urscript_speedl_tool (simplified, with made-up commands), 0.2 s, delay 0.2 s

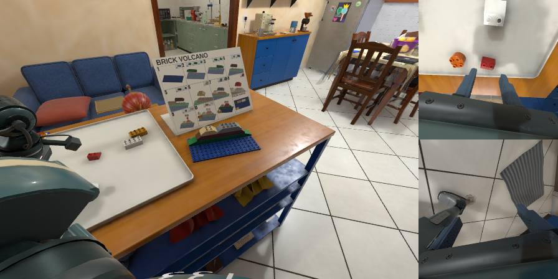R 281 810 -277, -22 90 -37, 21 -33 -92, 110. L -417 363 251, -25 96 -9, 32 -1 -95, 46. Base. Head 30 39. Camera 1291, 0 63 78, 100 0 0

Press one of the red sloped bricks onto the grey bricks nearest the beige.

right: speedl(in_tool([0.000, 0.000, 0.000, 0.00, 0.00, 0.00]), a=5)
right: rq_move(0)
left: speedl(in_tool([0.005, -0.010, 0.079, -0.01, 0.00, -0.04]), a=5)
left: rq_move(149)
set_base([0.000, 0.000, 0.00])
set_head([0.00, 0.00])
